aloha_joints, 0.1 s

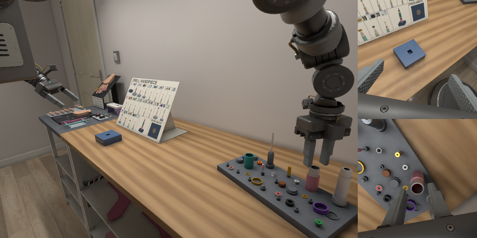R joints 81 80 -123 55 -53 21 54, 300 -787 108, 0 0 -100, 32 -95 0, 36. L joints 91 41 -123 102 -14 11 72, 542 129 210, 13 -72 -68, -98 -18 0, 110. Torso joints 854. Camera -221 -543 390, 93 21 -31, 20 -98 -5
[1.593, 0.720, -2.140, 1.785, -0.243, 0.192, 1.252, 1.00, 1.407, 1.399, -2.140, 0.957, -0.924, 0.370, 0.937, 0.33, 0.854]

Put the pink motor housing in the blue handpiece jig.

[1.593, 0.720, -2.140, 1.784, -0.243, 0.191, 1.253, 1.00, 1.316, 1.366, -2.140, 0.930, -0.839, 0.406, 0.983, 0.33, 0.854]
